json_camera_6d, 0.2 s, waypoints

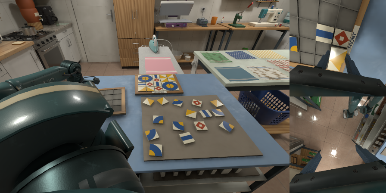R 437 278 -86, 0 79 61, -58 -50 65, 110. L -301 51 669, 0 79 61, 14 60 -79, 48. Base. Head 55 38. Camera 1407, 0 -79 -61
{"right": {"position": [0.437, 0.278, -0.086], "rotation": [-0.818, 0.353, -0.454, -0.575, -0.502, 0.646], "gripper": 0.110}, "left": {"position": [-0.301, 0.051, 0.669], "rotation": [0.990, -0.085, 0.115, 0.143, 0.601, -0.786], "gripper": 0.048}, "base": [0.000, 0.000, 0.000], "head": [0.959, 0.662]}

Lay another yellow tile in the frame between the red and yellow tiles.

{"right": {"position": [0.437, 0.278, -0.086], "rotation": [-0.818, 0.353, -0.454, -0.575, -0.502, 0.646], "gripper": 0.110}, "left": {"position": [-0.301, 0.056, 0.673], "rotation": [0.991, -0.078, 0.109, 0.134, 0.595, -0.792], "gripper": 0.040}, "base": [0.000, 0.000, 0.000], "head": [0.958, 0.662]}
